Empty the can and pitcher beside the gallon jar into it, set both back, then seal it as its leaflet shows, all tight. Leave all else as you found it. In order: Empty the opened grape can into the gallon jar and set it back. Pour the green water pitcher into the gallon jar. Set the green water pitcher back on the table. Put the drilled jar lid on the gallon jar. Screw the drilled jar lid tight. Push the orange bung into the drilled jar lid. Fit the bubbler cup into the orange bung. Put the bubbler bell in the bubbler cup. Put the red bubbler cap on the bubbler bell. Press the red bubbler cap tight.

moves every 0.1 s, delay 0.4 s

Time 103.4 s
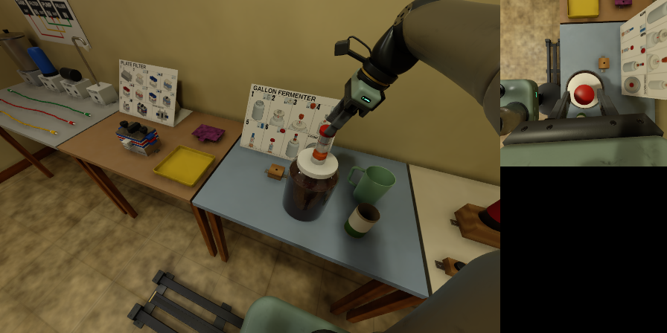C546 R549572354469595511534500594050e550522258

R501502501497500490500
hold
hold
R499500500500500500480
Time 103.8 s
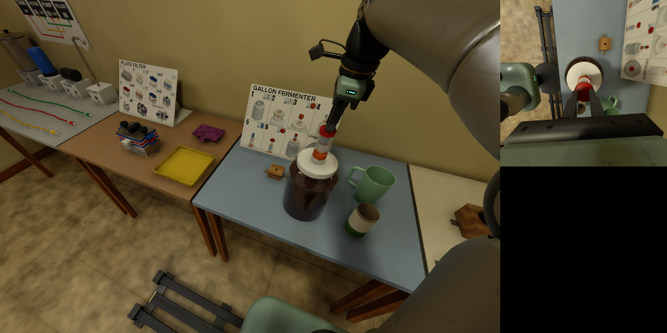C546 R549572354495600502534500594020e548523262

hold
hold
hold
hold
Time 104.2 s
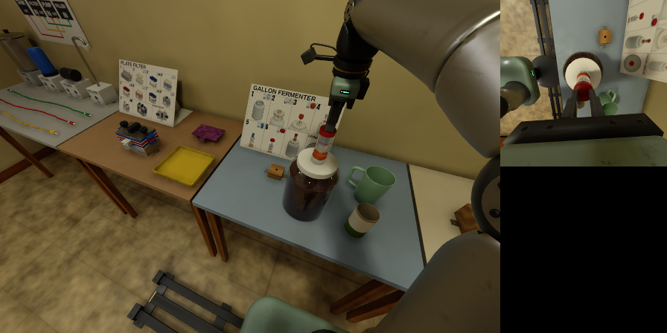C546 R549572354501600500534500594020e548523264

hold
R501501500
R501504500
R500507501
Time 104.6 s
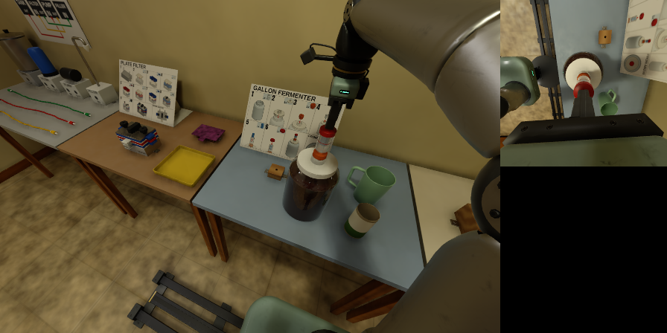C546 R549572354501600500534500594000e548523264

R500507501
R500508501
hold
hold
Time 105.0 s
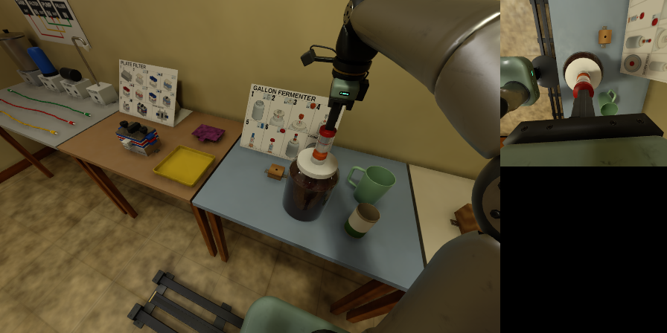C546 R549573354501600500534500594000e548523264

hold
R500506501
hold
hold
